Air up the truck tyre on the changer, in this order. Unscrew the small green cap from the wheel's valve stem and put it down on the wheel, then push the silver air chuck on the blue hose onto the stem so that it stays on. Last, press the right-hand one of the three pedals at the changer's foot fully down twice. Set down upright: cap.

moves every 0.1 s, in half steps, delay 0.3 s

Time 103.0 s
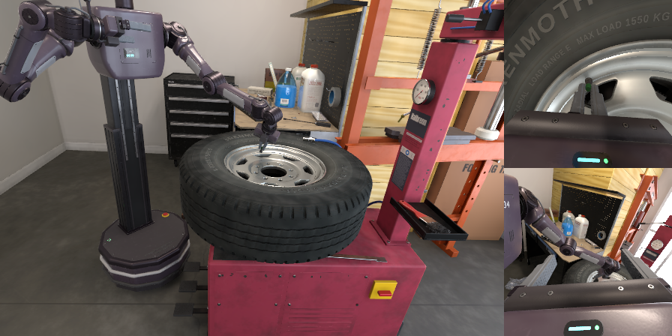C525 R406506515568507573571467438110e303549489 L520625573487587547597520490009e456555601

L492492510517406451500e509444439
R494498504 L490490509517406451500e512426427
L490490509517408451500e507444449
L488490508517408451500e505478483
L488490508517406453500e500502504
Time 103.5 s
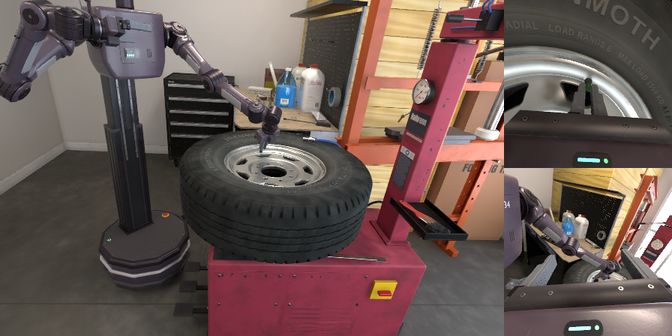C525 R406506515568507573571467438110e303549489 L521625573487588546573477564009e457550595

L488492508515406452500e500510511
L486492507515406450500e500502504
L487492506515406450500e501494498
L487492506515408452500e502492494
L488492504515408452500e503496497
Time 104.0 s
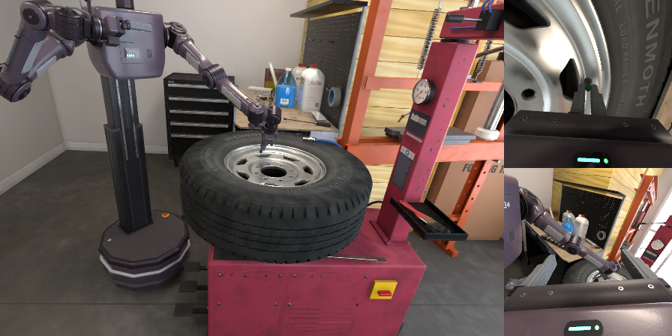C525 R406506515568507573571466438110e303549489 L521625573488587547472451583009e457546591

L490494503515406452500e503494497
L490494503515406452500e504490495
L490494503515408450500e502490494
L492494503514408449500e502492494
L493494502514408449500e503492493
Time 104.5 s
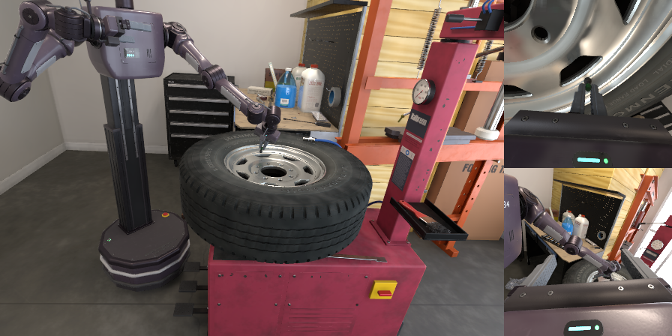C525 R406506515568507573571466438110e303549489 L521625574487587548404477516009e457547591

L493494502514416454500e502492494
L495494502510432463500
L495492502506452474500e503492497
L495490502504472484500e502500501
L497492503503486493500e502500501
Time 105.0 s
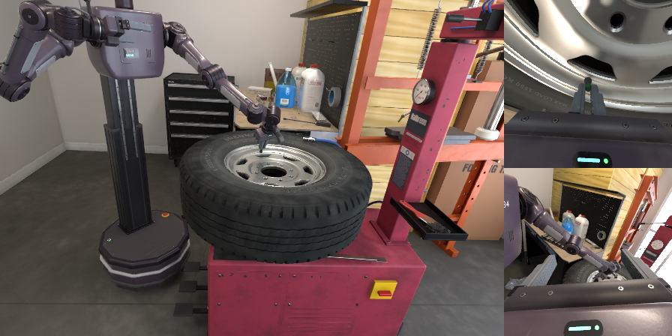C525 R406506515568507573571466438110e303549489 L520625573487587548424523439009e457545590

hold
hold
hold
hold
hold
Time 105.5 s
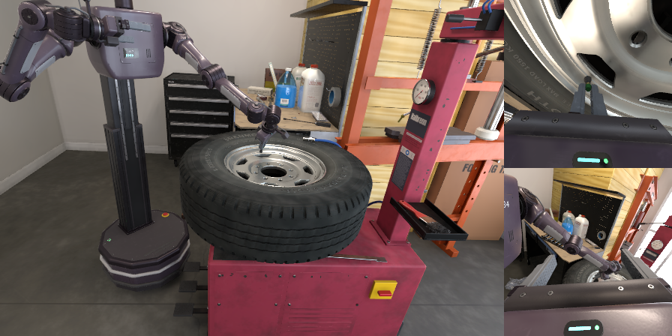C525 R406506515568507573571466438110e303549489 L520624573486587548440532426009e457546591

hold
L495496507
hold
hold
hold
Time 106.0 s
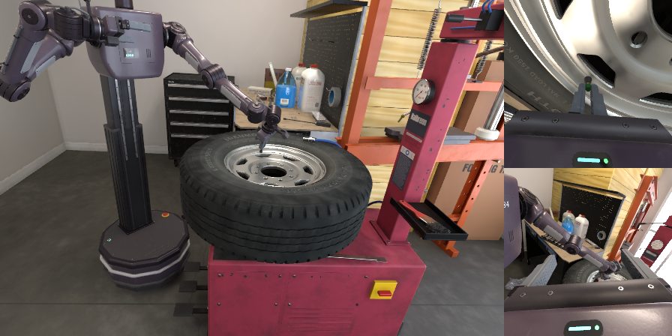C525 R406506515568507573571466438110e303549489 L520624573486587548440532426009e457546591

L497496503500502500500
L497494503499504502500
L497490501499506504500
L497488501499506504500
L498486499499508504500
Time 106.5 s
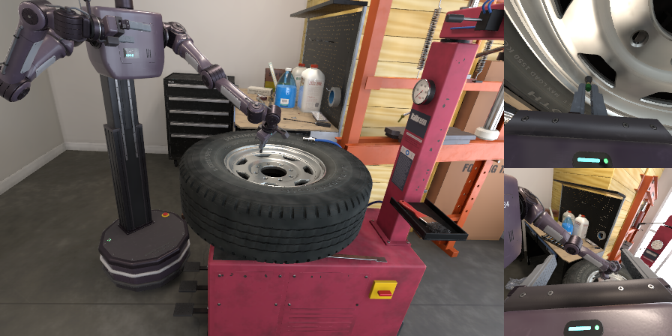C525 R406506515568507573571466438110e303549489 L520624573487587548440532427009e457546591

L498486495499508504500
L495486485493508502500
L493490474487512499500
L489500463481516499500
L486506454477520499500
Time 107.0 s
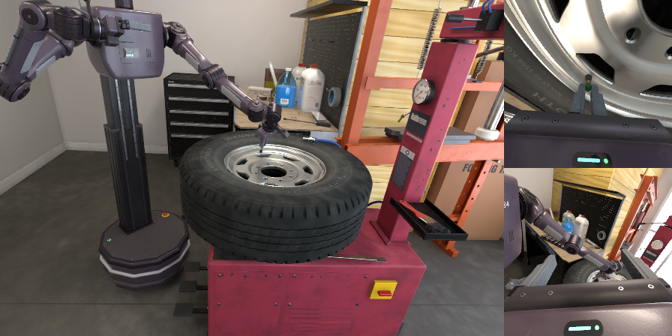C525 R406506515568507573571466438110e303549489 L520621571487587548433528431009e457547591

L485508451472522500500
L486508449472522500500
L484510448472522500500
L485510447473522498500
L486510447471520497500
